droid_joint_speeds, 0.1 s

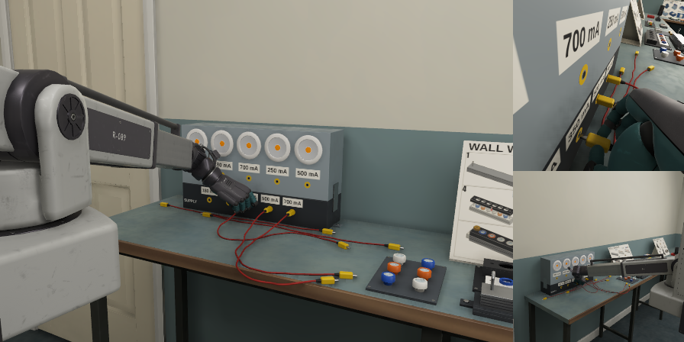R joints -24 77 230 -47 -71 132, 803 189 850, 49 5 -87, 10 -99 0, 0, tips 17 36 104, 19 59 104, 7 33 70, -8 28 64, -17 31 56. Torso joints 672. Base. Camera -220 -567 1205, 81 56 -18, 57 -82 1

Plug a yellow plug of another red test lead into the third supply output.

[0.01, 0.00, 0.020, 0.00, 0.00, -0.01, 1.00, 0.000, 0.000, 0.000, 0.000, 0.000, 0.000, 0.000, 0.000, 0.000, 0.000, 0.000, 0.000, 0.000, 0.000, 0.000, 0.000, 0.000, 0.000, 0.00]
